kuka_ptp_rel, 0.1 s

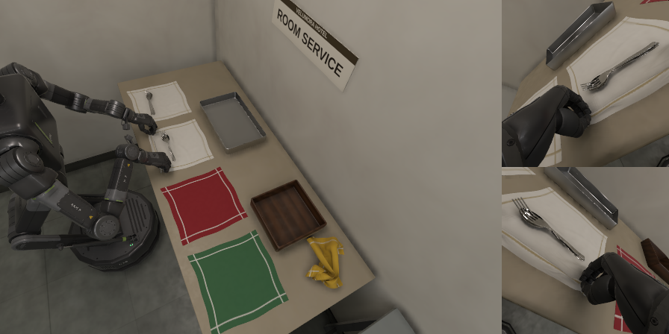R joints 21 28 -44 121 6 -88 51, 405 -116 813, 1 1 -100, 100 0 1, 0, tips 15 48 119, 21 57 124, 4 56 124, -12 55 122, -28 57 110. L joints 21 28 -44 120 7 -87 50, 409 119 814, 1 -1 -100, -100 1 -1, 0, tips 16 -46 120, 21 -58 125, 4 -54 123, -13 -54 121, -28 -56 109. Torso joints 307. Base. Camera 403 -901 1875, 31 47 -82, 89 -45 8

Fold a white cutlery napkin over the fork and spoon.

R: SET_thumb({thumb_x 0.4, thumb_y 1.8, thumb_z -0.5})
R: SET_index({index_x -0.1, index_y -2.2, index_z -1.0})
R: SET_ring({ring_x 0.0, ring_y -1.4, ring_z 0.0})
R: SET_little({little_x 0.0, little_y -2.0, little_z 0.0})
L: PTP_REL {A1 0.04, A2 -0.01, A3 0.01, A4 -0.06, A5 0.03, A6 0.02, A7 -0.03}
L: SET_thumb({thumb_x -0.4, thumb_y -2.1, thumb_z -0.5})
L: SET_middle({middle_x 0.7, middle_y 1.8, middle_z -0.5})
L: SET_ring({ring_x 0.0, ring_y 1.8, ring_z 0.0})
L: SET_little({little_x 0.4, little_y 1.6, little_z 0.0})
